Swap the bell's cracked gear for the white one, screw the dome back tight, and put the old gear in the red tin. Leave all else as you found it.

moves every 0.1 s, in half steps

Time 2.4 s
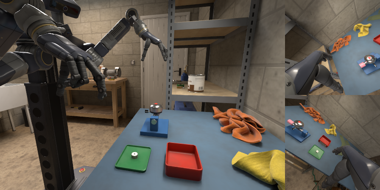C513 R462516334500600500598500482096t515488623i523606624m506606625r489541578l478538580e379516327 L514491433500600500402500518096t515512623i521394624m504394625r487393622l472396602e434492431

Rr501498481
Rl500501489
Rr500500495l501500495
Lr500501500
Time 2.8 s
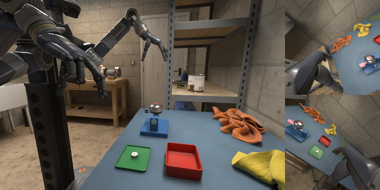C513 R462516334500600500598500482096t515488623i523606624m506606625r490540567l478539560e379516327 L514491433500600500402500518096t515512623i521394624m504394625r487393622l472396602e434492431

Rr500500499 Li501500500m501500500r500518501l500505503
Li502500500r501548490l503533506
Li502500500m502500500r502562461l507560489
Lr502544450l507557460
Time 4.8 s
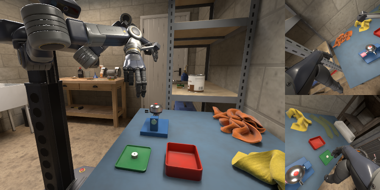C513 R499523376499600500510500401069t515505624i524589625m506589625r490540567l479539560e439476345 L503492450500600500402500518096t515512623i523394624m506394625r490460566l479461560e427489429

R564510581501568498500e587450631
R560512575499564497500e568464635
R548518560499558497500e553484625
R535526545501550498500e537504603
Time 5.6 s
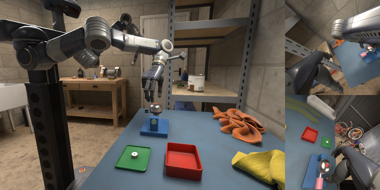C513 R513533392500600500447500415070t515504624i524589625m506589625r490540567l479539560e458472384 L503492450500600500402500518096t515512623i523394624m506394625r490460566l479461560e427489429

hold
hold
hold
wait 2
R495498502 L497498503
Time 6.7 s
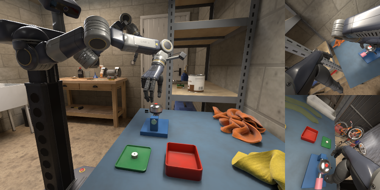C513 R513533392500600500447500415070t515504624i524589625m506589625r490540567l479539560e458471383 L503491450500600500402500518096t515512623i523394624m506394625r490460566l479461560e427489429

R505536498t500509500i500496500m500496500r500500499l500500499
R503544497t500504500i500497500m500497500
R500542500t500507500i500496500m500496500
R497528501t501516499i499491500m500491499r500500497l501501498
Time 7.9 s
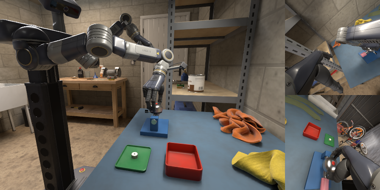C513 R514543392500600500447500415050t515515624i524580625m506580625r490540562l479540555e460477384 L503491450500600500402500518096t515512623i523394624m506394625r490460566l479461560e427489429

Rr500500497l500500498
R498500499499498502500t503532492r500500497l500500498
R498500499499488502500
R498500499500478500500
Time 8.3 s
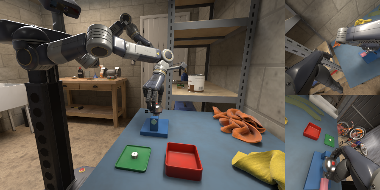C513 R514543392499600500450500413050t516515624i524580626m506579625r490540558l479540553e460477383 L503491450500600500402500518096t515512623i523394624m506394625r490460566l479461560e427489429

R498500499501464498500r500501498l500501499e490474480
R499500497500450500500
R501500498500440500500t497531492i499484497m500487496l500501499
R501500498500436500500m500488497r499501499l500501499
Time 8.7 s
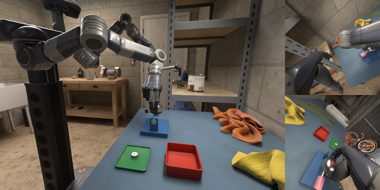C513 R514543392499600500482500402050t520515624i523580626m506579625r491541557l479541552e457471377 L503491450500600500402500518096t515512623i523394624m506394625r490460566l479461560e427489429

R501500498500438500500e479472463
R500500500500446500500
R497500501498466499500t499532493r500502499
hold
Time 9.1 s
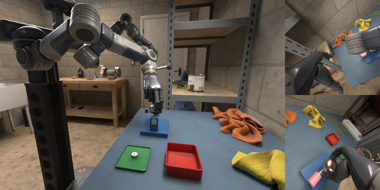C513 R514543392500600500518500402050t515514624i523579625m506579625r490542556l478542551e453467371 L503491450500600500402500518096t515512623i523394624m506394625r490460566l479461560e427489429

R498500499500498500500
hold
R497500501500498500500
R497500501500484500500
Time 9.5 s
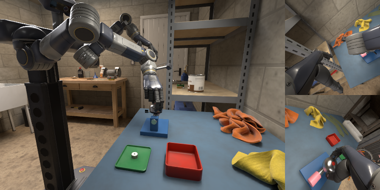C513 R514543392499600500520500402050t514514624i523579625m506579625r490543555l478542551e453466370 L503491450500600500402500518096t515512623i523394624m506394625r490460566l479461560e427489429

R498500499500466500500e486484480
R496500499500438500500e473492450
R498500499500414500500
R498500499501404498500
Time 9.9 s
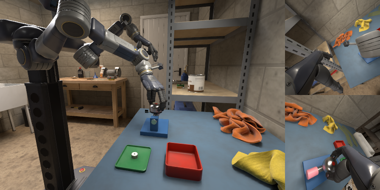C513 R514543392499600500559501420050t514514624i523579625m506579625r490543555l478542551e447464361 L503491450500600500402500518096t515512623i523394624m506394625r490460566l479461560e427489429

R496500499501402498500e445516416
R498500499500402500500t502533492i499486498e442538413
R498500499500404500500e444554420
R498500499501412498500
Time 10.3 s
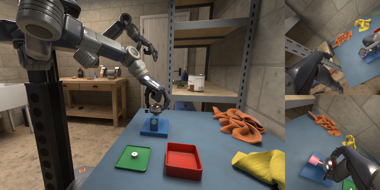C513 R514543392499600500598501480050t514514624i524580625m506579625r490543555l478542551e435470343 L503491450500600500402500518096t515512623i523394624m506394625r490460566l479461560e427489429

R498500499501422498500
R498500499501428498500
R500500500500428500500
R500500500500428500500
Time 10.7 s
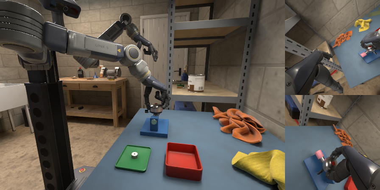C513 R514543392499600499593501536050t514515624i524580625m506580625r490543555l478542551e428480335 L503491450500600500402500518096t515512623i523394624m506394625r490460566l479461560e427489429

R500500500501426498500e504592495 Le502498501
R500500500500422500500t503532492m500486496e519606513
R500500500500414500500
R497502501502408501500
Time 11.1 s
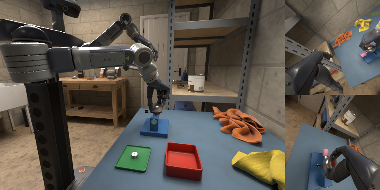C513 R514543392500600499558501582050t516515624i524580625m506580625r490543555l478542551e432498338 L503491450500600500402500518096t515512623i523394624m506394625r490460566l479461560e427488429

R497502501502404501500e566508558
R497500501500400500500
R497500503500406500500t501531493i498483498e576476583
R497502503499424502500
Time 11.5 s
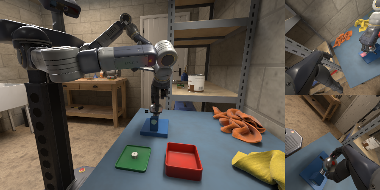C513 R514543392500600500490500600050t515515624i524581625m506580625r490543555l478542551e446497351 L503491450500600500402500518096t515512623i523394624m506394625r490460566l479461560e427489429

R497500503500444500500t501520496i499489499m500490498
R497500503500468500500t500505500i500497500m500498500
Rt500499500i500501500m500501500
R496500501499496502500t500498500i500503500m500503500
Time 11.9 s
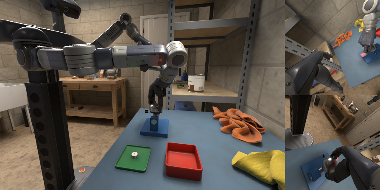C513 R514543392500600500464500593053t516513624i524581626m506581625r490543555l478542551e452495360 L503491450500600500402500518096t515512623i523394624m506394625r490460566l479461560e427489429

Rt500498500i500504500m500504500
R497500503500500500500t500494500i500505500m500505500r500499501l500500501
Rm500505500r500498504l500498504
Rt500497500i500500499m500501500r500497505l500499503
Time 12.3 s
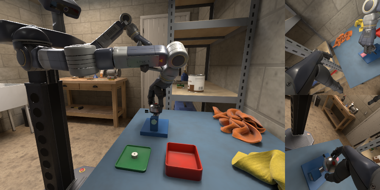C513 R514544392500600500464500593063t515508624i524587626m506587625r490542557l478541552e453495361 L503491450500600500402500518096t515512623i523394624m506394625r490460566l479461560e427489429

Ri500499500r500499506l501498505
Rl500500503
Rr500500502l500500503
R497498503r500500502l500500502
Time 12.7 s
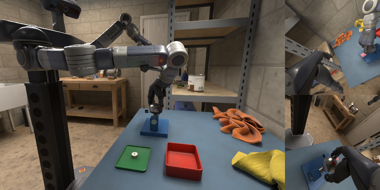C513 R514543392500600500464500593063t515508624i523586626m506586625r490541563l478540557e453495361 L503491450500600500402500518096t515512623i523394624m506394625r490460566l479461560e427489429

Rr500500502
R497498503r500500502l501500501
Rr500500502l501500501
hold
R497498503500512500500
R497496503500530500500l500499501
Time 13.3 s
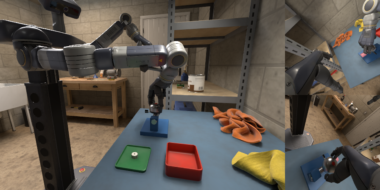C513 R514543392500600500467500594063t515508624i523586626m506586625r490541566l479540559e452495359 L503491450500600500402500518096t515512623i523394624m506394625r490460566l479461560e427489429

R498496499500560500500e455508435
R498498499498588499500
R496498501500602500500
R497498503501604498500e424496428
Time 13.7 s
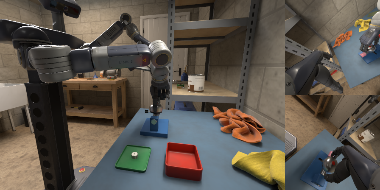C513 R514543391499600499525501597063t515508624i523586626m506586625r490541566l479539560e438498343 L503491449500600500402500518096t515512623i523394624m506394625r490460566l479461560e427489429

R499496504501596498500e439464446
R498498506501586498500
R499498504501580498500e475442482
R497498503503576499500
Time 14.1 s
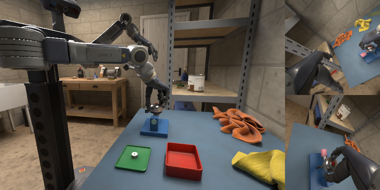C513 R514543392500600499580501560063t515508624i523586626m506586625r490541566l479539560e428488335 L503491450500600500402500518096t515512623i523394624m506394625r490460566l479461560e427489429

R497498501502572501500
R499500504500570500500e515422524
R501498504500574500500
R499498504500578500500
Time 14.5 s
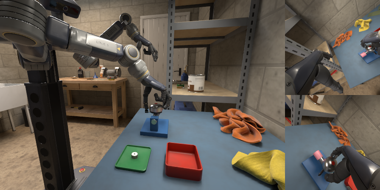C513 R514543392500600499600500510063t515508624i523586626m506586625r490541566l479539560e430472339 L503491450500600500402500518096t515512623i523394624m506394625r490460566l479461560e427489429

R499498504500582500500e541470545
R499498502500594500500
R499498502500604500500e565492572
R499500504500608500500
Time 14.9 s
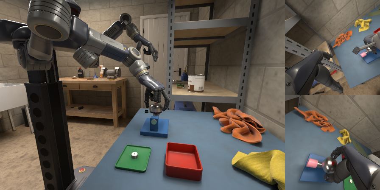C513 R514543392500600500583500444063t515508624i523586626m506586625r490541566l479539560e441468351 L503491450500600500402500518096t515512623i523394624m506394625r490460566l479461560e427489429

R499498504500608500500e564516583
R497500503500608500500
R497500503500608500500e553534583
R497500503501608503500
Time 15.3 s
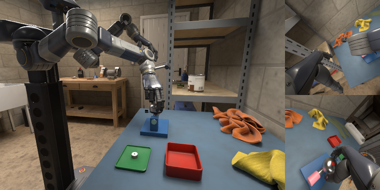C513 R514543392501600500516500401063t515508624i523586626m506586625r490541566l479539560e454473368 L503491450500600500402500518096t515512623i523394624m506394625r490460566l479461560e427489429

R497500503499604502500t500505500i500496500m500495500
R495502502499584502500t500512500i500489500m500488500e524538562
R496500501500560500500i500488500
R497498501500534500500t500503500i500499500m501500500l500500499
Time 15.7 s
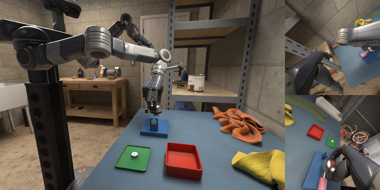C513 R514543392500600500453500412052t514512625i524580626m506579626r490541566l479539560e460480380 L503491450500600500402500518096t515512623i523394624m506394625r490460566l479461560e427489429

Rt502516498i499496499m500496498r500500498l500501498
R497498501500488500500t503527495i499491498m500491497r500500497l501500497
R498498499500464500500t503530494i498487498m499487497l501501497
R498498499501430498500t503531493i499483498m500484497r500500497e485470454
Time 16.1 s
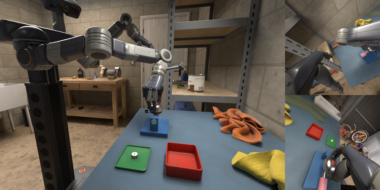C513 R514543392499600500460500408050t515515624i524581625m506580625r490541563l479539557e459480379 L503491450500600500402500518096t515512623i523394624m506394625r490460566l479461560e427489429

R498498499501404498500m500484496r500500497l501500498
R498498499500394500500l500500498e464456430
R500498500500392500500t502531492m500485496r500500497l500500498
R499498502500392500500e449468422
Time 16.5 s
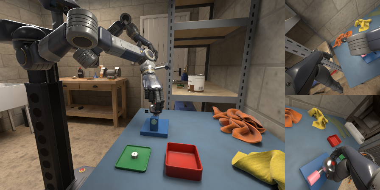C513 R514543392500600500535500406050t516514625i524580626m506579625r490540560l479540554e451471364 L503491450500600500402500518096t515512623i523394624m506394625r490460566l479461560e427489429

R499498502500392500500r500501497l500501498
R499498502500392500500e436488419
R499498504503394499500
R499498504502404501500i498484497r499501498l500501498e441512434
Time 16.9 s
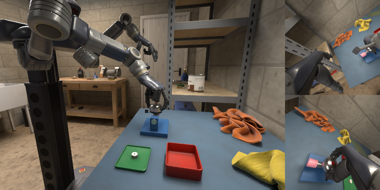C513 R514543392500600500592500461050t516514624i524580626m506579625r490541558l479541552e438468347 L503491450500600500402500518096t515512623i523394624m506394625r490460566l479461560e427489429

R499498504500412500500e453540443
R499498504500418500500
R497498503502424501500
R497498503502426501500
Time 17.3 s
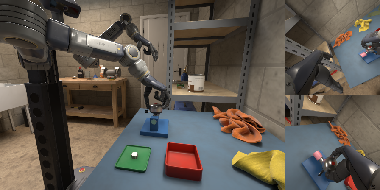C513 R514543392499600500597501523050t516515624i524580625m506579625r490542556l478542551e429477336 L503491450500600500402500518096t515512623i523394624m506394625r490460566l479461560e427489429

R497498503500426500500
R497498503500426500500
R497498503500426500500
R497498503500418500500
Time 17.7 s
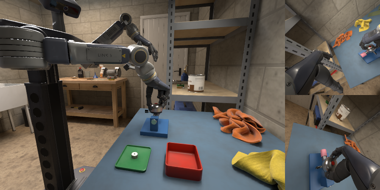C513 R514543392499600500571500570050t516515624i524580625m506579625r490542556l478542551e429491335 L503491450500600500402500518096t515512623i523394624m506394625r490460566l479461560e427489429

R497498503498408499500
R497498503498400499500
R495500502500394500500e582498580
R495498502500402500500
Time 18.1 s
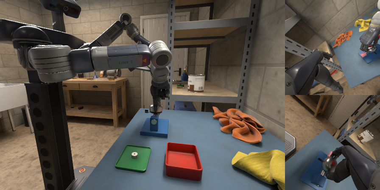C513 R514543392500600500505500600050t515515624i523580625m506579625r490542556l478542551e443497347 L503491450500600500402500518096t515512623i523394624m506394625r490460566l479461560e427489429

R495498502498422499500 L497498503
R495498502498448499500t502518497i499491499m500492498r500501500
R496498501498474499500t500502500i500499500m500499500r500500499
R496498501t500499500i500502500m500502500r500499500
